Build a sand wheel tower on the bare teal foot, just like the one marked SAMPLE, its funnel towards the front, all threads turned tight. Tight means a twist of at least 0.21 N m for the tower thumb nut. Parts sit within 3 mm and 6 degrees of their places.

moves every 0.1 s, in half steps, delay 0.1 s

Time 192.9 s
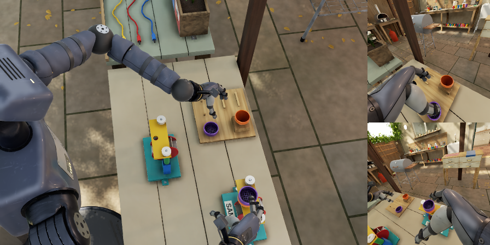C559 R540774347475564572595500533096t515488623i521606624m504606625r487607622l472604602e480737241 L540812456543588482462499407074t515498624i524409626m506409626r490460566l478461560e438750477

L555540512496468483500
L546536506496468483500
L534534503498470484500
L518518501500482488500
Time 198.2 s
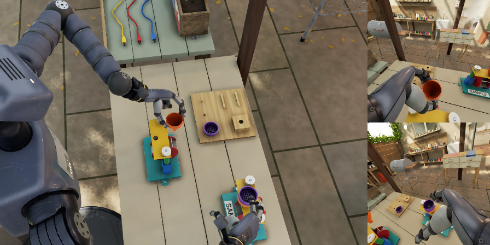C559 R540774347475564572594500533096t515488623i521606624m504606625r487607622l472604602e480737241 L495791428537580453421500438051t515486624i524420625m506421625r490458556l478458551e406741494

L437508473500534500500
L456518482498532500500
L479516491498520500500
L494506497
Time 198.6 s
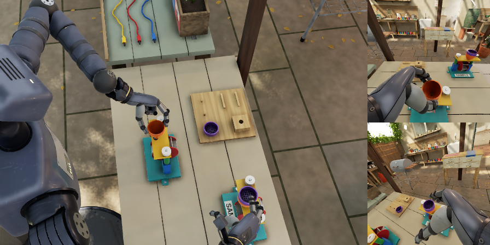C559 R540774347475564572595500533096t515488623i521606624m504606625r487607622l472604602e480737241 L482793422526580445409500458051t515486624i524420625m506421625r490458556l478458551e394738495

L500502500500502502500
hold
hold
L500502500503500496500
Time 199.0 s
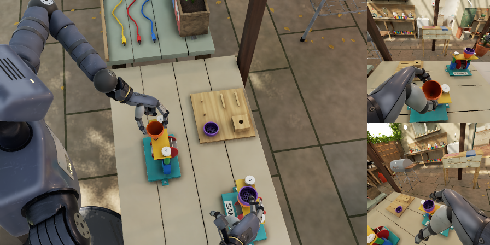C559 R540774347475564572595500533096t515488623i521606624m504606625r487607622l472604602e480737241 L482793422524580445409499459051t515486624i524420625m506421625r490458556l478458551e393738495

L500504502505500495500
L498508500505500497500
L500508500
L500510500
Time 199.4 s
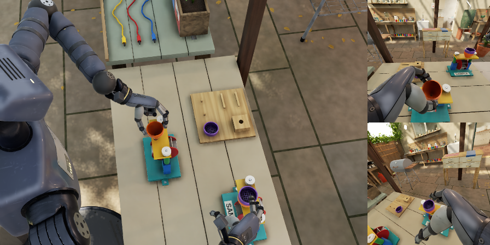C559 R540774347475564572595500533096t515488623i521606624m504606625r487607622l472604602e480737241 L482794422526581447409503459051t515486624i524420625m506421625r490458556l478458551e393739495

L500508500
L500508500
L500508500
hold
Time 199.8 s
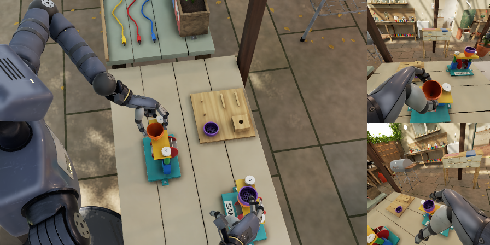C559 R540774347475564572595500533096t515488623i521606624m504606625r487607622l472604602e480737241 L482796422526581447409503459050t516486624i524420625m506421625r490458556l478458551e393740495

hold
hold
L500502502
L500498502
L500494500t499482497r500499500
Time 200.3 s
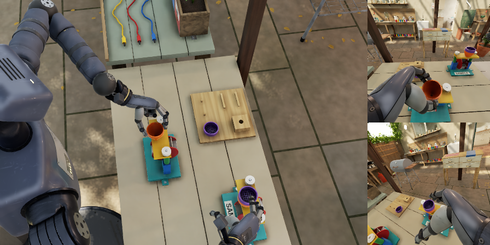C559 R540774347475564572595500533096t515488623i521606624m504606625r487607622l472604602e480737241 L482796422526581447409503459050t516486624i524420625m506421625r490458556l478458551e393740495

L500492500e502490502
hold
L498500502
L498504502
